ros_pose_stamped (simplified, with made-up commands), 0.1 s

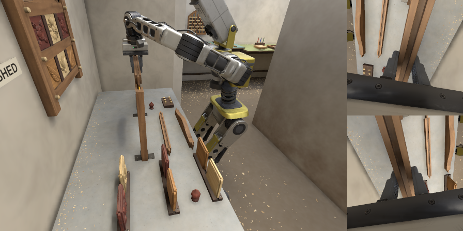R 500 -63 427, 0 0 -100, -100 -1 0, 26. L 499 74 428, 0 0 -100, 100 1 0, 26. Base. Camera 509 930 695, -19 -83 -53, -98 21 3
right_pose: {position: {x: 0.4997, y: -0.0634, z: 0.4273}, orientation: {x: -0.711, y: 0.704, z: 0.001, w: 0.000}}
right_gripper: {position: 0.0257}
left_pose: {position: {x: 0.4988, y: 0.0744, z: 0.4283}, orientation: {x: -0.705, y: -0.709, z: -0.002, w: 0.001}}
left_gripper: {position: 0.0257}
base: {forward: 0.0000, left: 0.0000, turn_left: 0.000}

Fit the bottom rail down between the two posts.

right_pose: {position: {x: 0.4993, y: -0.0636, z: 0.4247}, orientation: {x: -0.710, y: 0.704, z: 0.002, w: 0.000}}
right_gripper: {position: 0.0000}
left_pose: {position: {x: 0.4988, y: 0.0745, z: 0.4267}, orientation: {x: -0.705, y: -0.709, z: 0.000, w: -0.002}}
left_gripper: {position: 0.0157}
